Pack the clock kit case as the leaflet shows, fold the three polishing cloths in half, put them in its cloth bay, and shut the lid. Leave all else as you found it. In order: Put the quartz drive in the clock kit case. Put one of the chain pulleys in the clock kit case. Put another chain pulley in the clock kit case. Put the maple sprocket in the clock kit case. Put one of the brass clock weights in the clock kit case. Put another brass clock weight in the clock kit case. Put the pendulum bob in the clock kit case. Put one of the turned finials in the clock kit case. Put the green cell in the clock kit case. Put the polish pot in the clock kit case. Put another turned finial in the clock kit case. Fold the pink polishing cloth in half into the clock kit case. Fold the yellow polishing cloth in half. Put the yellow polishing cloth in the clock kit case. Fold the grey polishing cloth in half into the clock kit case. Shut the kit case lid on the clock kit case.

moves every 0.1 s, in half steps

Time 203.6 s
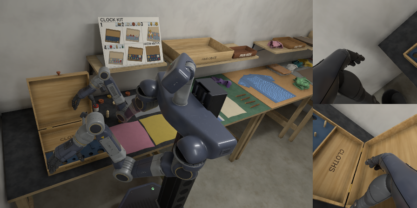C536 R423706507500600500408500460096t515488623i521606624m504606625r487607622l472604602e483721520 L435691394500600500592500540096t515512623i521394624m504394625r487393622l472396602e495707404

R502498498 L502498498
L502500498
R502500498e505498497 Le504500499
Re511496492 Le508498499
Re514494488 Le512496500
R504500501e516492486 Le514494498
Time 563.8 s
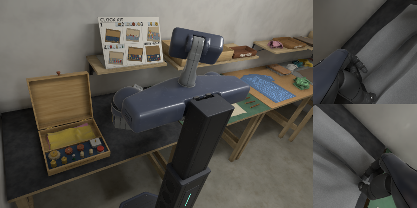C536 R536744600500600499440501580000t516538623i516555624m507545563r490543556l478542551e564695504 L490743574500600500535500406036t512495625i515431625m507457572r490459564l479460558e493676472

L501490496498492500500
L501486496
L500486498
Ll500500501
hold
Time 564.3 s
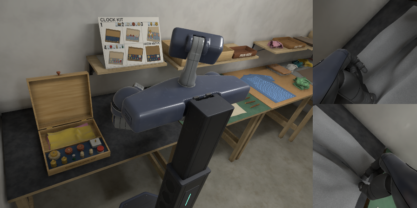C536 R536744600500600499440501580000t516538623i516555624m507545563r490543556l478542551e564695504 L490741574500600499538499408037t512496625i515432625m507457572r490459565l478460558e494676472

L499496496
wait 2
Lt503498500m500500502r500500501l501501501
Lt503490500
Lt503490500
Lt501488500
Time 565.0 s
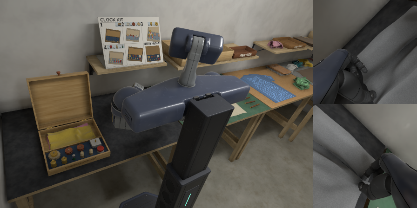C536 R536744600500600499440501580000t516538623i516555624m507545563r490543556l478542551e564695504 L490741574500600499538499408029t515489625i515432625m507457574r490459566l479461560e494676472

Lt500487500
Lt500491500
Lt500495499i500507499l500500499
Lt500497500i500501500l500499500
Lt500494499i500505499
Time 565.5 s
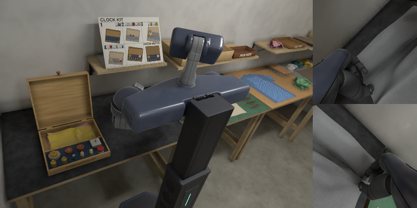C536 R536744600500600499440501580000t516538623i516555624m507545563r490543556l478542551e564695504 L490741574500600499538499408016t515477624i515435625m507457574r490459566l479461559e494676472

Lt501486497i502511497m500500497r500500498l500499498
Lt500498500i500498500m499500501r500500501l500501500
Ll500501501
hold
hold
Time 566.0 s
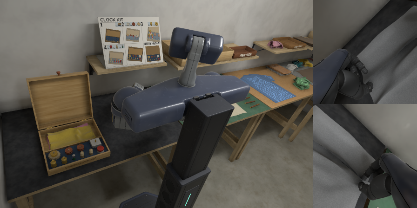C536 R536744600500600499440501580000t516538623i516555624m507545563r490543556l478542551e564695504 L490741574500600499538499408012t515473624i516434625m506457575r490459566l479461560e494676472

hold
Lt500501500
hold
L501500496
L501504496
L499506496
L499506496
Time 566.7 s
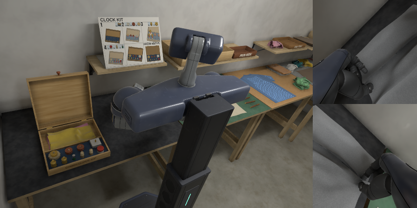C536 R536744600500600499440501580000t516538623i516555624m507545563r490543556l478542551e564695504 L490742574500600499538499408014t515474624i516433625m506457575r490459566l479461560e494676472

L499506496
L500506498
hold
Li499498501
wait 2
L499502494t501495500i500502500
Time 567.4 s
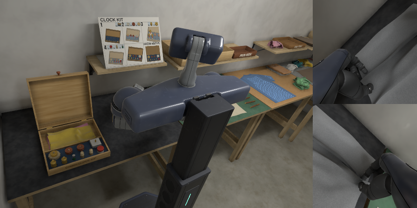C536 R536744600500600499440501580000t516538623i516555624m507545563r490543556l478542551e564695504 L490743574500600499538500408014t515475624i515434625m506457575r490459566l479461560e494675473

Li500504500
Lt500495500
Lt500495500i500505500
Lt500496500i501506500
Lt500496500i501506500
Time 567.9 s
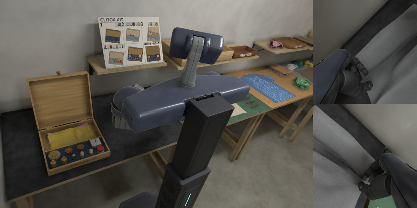C536 R536744600500600499440501580000t516538623i516555624m507545563r490543556l478542551e564695504 L490743574500600500538500407006t515468624i515436626m506457575r490459566l479461560e494675473

Lt500496500i501508499
Lt500496500
Lt500496500i500503499
Lt500495500
hold
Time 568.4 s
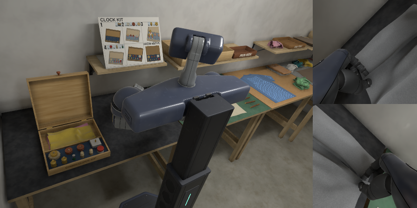C536 R536744600500600499440501580000t516538623i516555624m507545563r490543556l478542551e564695504 L490743574500600500538500408000t515462625i516440626m506457575r490459566l479461560e494675473

Lt500495500
Lt500494500
Lt500494500
hold
Lt500497498i501504499m500500499r500500499
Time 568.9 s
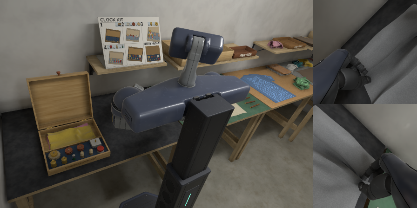C536 R536744600500600499440501580000t516538623i516555624m507545563r490543556l478542551e564695504 L490743574500600500538500408000t515457625i516440626m506457575r490459566l479461560e494675473

Lt501492497i502511497m500500498r500500498l500499498
Lt501487496i502515496m501500497r500500497l501500497
Lt501488496m501500497r500500497
Lm500500497r500500497l501499497
Lm500500497r500500497l501500497
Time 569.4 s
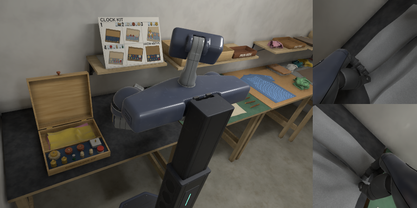C536 R536744600500600499440501580000t516538623i516555624m507545563r490543556l478542551e564695504 L490743574500600500538500408000t515456625i516441626m507456571r490460563l479461557e494675473

Lm500500497r500500497
Lm500500497r500500497l500500498
Lm500500497r500500497l500500498
Lm500500497l500500498
Lm500500497r499499498l500499498
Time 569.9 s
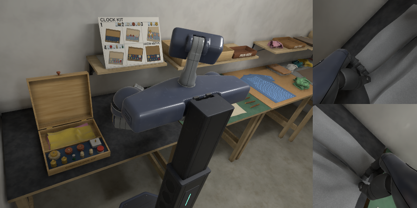C536 R536744600500600499440501580000t516538623i516555624m507545563r490543556l478542551e564695504 L490743574500600500538500408000t515456625i516442626m507456566r491460558l479461553e494675473

R499494496 L499498494m500500497r499499498
R499488496 L499492492m500500497
R498482498 L501484492m500499498r500499499l500499499
R498478498 L501478494
R499474496 L501474494m500499499r500499499l500499499
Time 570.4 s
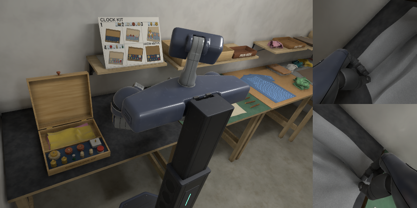C536 R536740600500600499440501580000t516538623i517555624m507545563r490543556l478542551e564695504 L490740574500600499538500408000t515456625i516442626m507455563r490458557l478459551e494677471

R501472496 L501472494r500499499
R503470494 L504470490
R503468492 L504470488
R504468490 L504470488
R504472490 L504472486
